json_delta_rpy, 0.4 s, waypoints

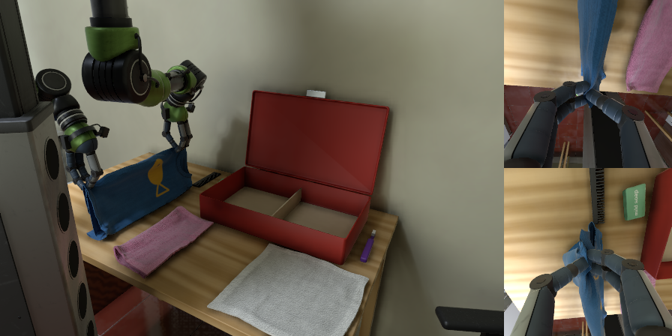R 414 -332 147, -2 -2 -100, -70 -71 3, 0, tips 0 -7 141, 12 7 144, -12 8 144. L 182 -103 147, -2 -2 -100, -70 -71 3, 0, tips 0 6 142, 12 -6 145, -12 -6 144. Base. Camera -679 -292 527, 89 -24 -39, -25 -97 2

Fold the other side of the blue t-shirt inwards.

{"right": {"position": {"x": -10.4, "y": -10.5, "z": 11.6}, "rotation": {"roll": -1.2, "pitch": 1.0, "yaw": 0.0}, "thumb": {"thumb_x": 0.0, "thumb_y": 14.4, "thumb_z": -7.6}, "index": {"index_x": 0.0, "index_y": -11.6, "index_z": -5.3}, "middle": {"middle_x": 0.0, "middle_y": -12.5, "middle_z": -5.3}}, "left": {"position": {"x": -10.6, "y": -11.1, "z": 11.4}, "rotation": {"roll": -1.0, "pitch": 1.0, "yaw": 0.0}, "thumb": {"thumb_x": 0.0, "thumb_y": -16.1, "thumb_z": -9.1}, "index": {"index_x": 0.0, "index_y": 13.5, "index_z": -6.5}, "middle": {"middle_x": 0.0, "middle_y": 13.5, "middle_z": -6.6}}, "base": {"forward": 0.1, "left": 0.1, "turn_left": 0.0}}
